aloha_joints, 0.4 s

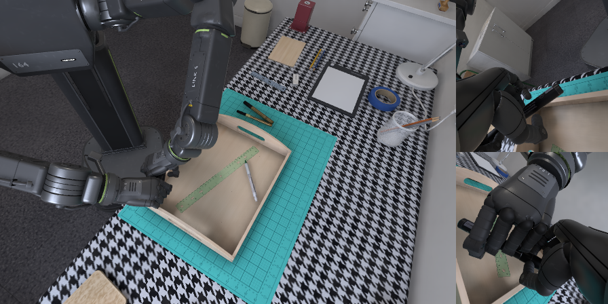R joints 78 -5 -86 57 106 -38 -32, 531 241 104, -1 31 -95, 17 94 31, 4, tips 15 27 90, 15 49 91, 5 38 53, -9 36 47, -18 35 43. L joints -51 135 19 98 -11 46 65, 475 248 90, 14 -3 -99, 22 98 0, 16, tips 14 -20 90, 14 -59 91, 5 -37 63, -8 -34 55, -18 -33 50. Torso joints 614. Camera 785 307 665, -51 19 -84, 26 96 6
[-0.884, 2.352, 0.340, 1.717, -0.200, 0.799, 1.135, 0.20, 0.014, -0.020, 0.090, 0.014, -0.059, 0.091, 0.005, -0.037, 0.063, -0.008, -0.034, 0.055, -0.018, -0.033, 0.050, 1.356, -0.092, -1.501, 0.999, 1.846, -0.663, -0.554, 0.05, 0.015, 0.027, 0.090, 0.015, 0.049, 0.091, 0.005, 0.038, 0.053, -0.009, 0.036, 0.047, -0.018, 0.035, 0.043, 0.614]

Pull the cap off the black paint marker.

[-0.887, 2.353, 0.342, 1.713, -0.198, 0.802, 1.134, 0.17, 0.014, -0.022, 0.090, 0.014, -0.056, 0.091, 0.005, -0.037, 0.063, -0.008, -0.033, 0.055, -0.017, -0.033, 0.049, 1.356, -0.092, -1.500, 0.998, 1.847, -0.663, -0.554, 0.00, 0.016, 0.036, 0.085, 0.017, 0.039, 0.086, 0.005, 0.038, 0.053, -0.009, 0.036, 0.047, -0.018, 0.035, 0.043, 0.614]
